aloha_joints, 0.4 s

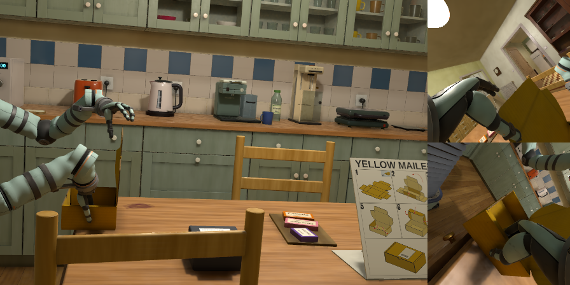R joints 50 29 -13 88 102 -108 -31, 564 -133 33, 19 2 -98, -8 100 1, 3, tips 12 32 103, 18 48 105, 4 48 104. L joints 61 44 -22 102 83 -49 21, 621 60 267, 32 -62 -72, -59 46 -66, 81, tips 12 7 104, 18 -86 105, 3 -86 105. Torso joints 157. Base. Camera 738 -1514 460, 11 98 -14, 99 -10 8
[1.061, 0.769, -0.380, 1.779, 1.445, -0.852, 0.370, 1.00, 0.012, 0.007, 0.104, 0.018, -0.086, 0.105, 0.003, -0.086, 0.105, 0.866, 0.498, -0.229, 1.536, 1.780, -1.885, -0.539, 0.04, 0.012, 0.032, 0.103, 0.018, 0.048, 0.105, 0.004, 0.048, 0.104, 0.157, 0.000, 0.000, 0.000]

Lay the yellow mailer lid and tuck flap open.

[1.008, 0.702, -0.370, 1.661, 1.632, -0.766, 0.092, 1.00, 0.012, 0.007, 0.104, 0.018, -0.086, 0.105, 0.003, -0.086, 0.105, 0.862, 0.491, -0.231, 1.523, 1.770, -1.881, -0.554, 0.00, 0.017, 0.060, 0.089, 0.017, 0.029, 0.096, 0.004, 0.041, 0.101, 0.156, 0.000, 0.000, 0.000]
